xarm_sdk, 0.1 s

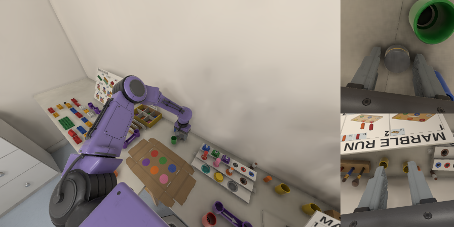R 417 -339 319, 0 1 -100, -18 98 1, 33. L 553 257 21, 0 0 -100, 2 100 0, 49. Base. Head 35 42. Camera 119 48 656, 61 43 -67, 57 -82 0
right.set_servo_cartesian([416.9, -338.9, 319.3, 179.6, 0.2, -169.4])
right.set_gripper_position(295)
left.set_servo_cartesian([552.8, 256.6, 21.0, 179.9, 0.2, 179.0])
left.set_gripper_position(443)
base.move(0.0, 0.0, 0.0)
head.move(34.9, 41.9)

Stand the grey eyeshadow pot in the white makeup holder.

right.set_servo_cartesian([417.0, -338.7, 319.3, 179.5, 0.1, -169.5])
left.set_servo_cartesian([552.7, 256.7, 20.9, 179.9, 0.3, 179.0])
left.set_gripper_position(81)
base.move(-0.1, 0.0, 0.0)
head.move(34.8, 42.0)
